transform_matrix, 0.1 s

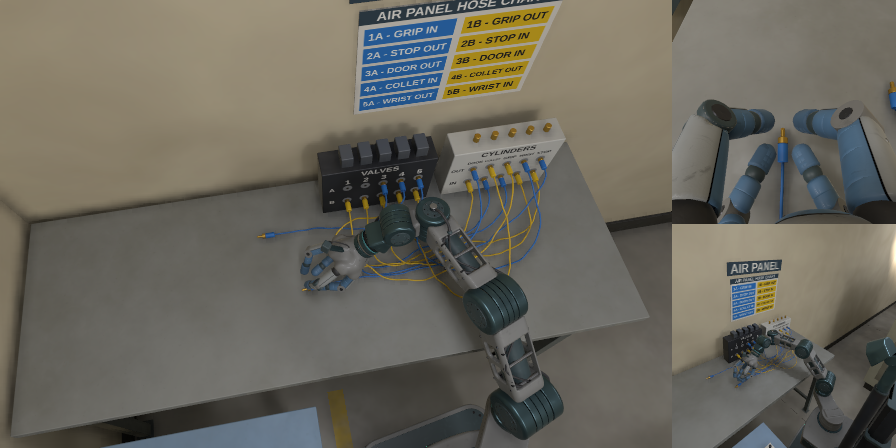R 610 227 72, 6 73 -69, 68 -53 -51, 32, tips 0 -26 157, 25 0 157, 0 25 157, -25 0 157. Base. Camera 176 332 1226, 43 -16 -89, -33 -94 1
matrix: 0.732 0.679 0.055 0.610 0.438 -0.530 0.726 0.227 0.522 -0.507 -0.686 0.072; gripper: 0.032; thumb: 0.000 -0.026 0.157; index: 0.025 0.000 0.157; middle: 0.000 0.025 0.157; ring: -0.025 0.000 0.157
base: 0.000 0.000 0.000

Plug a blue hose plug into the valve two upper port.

matrix: 0.736 0.675 0.049 0.610 0.436 -0.529 0.728 0.227 0.518 -0.514 -0.684 0.063; index: 0.026 0.000 0.157; middle: 0.000 0.026 0.157; ring: -0.026 0.000 0.157
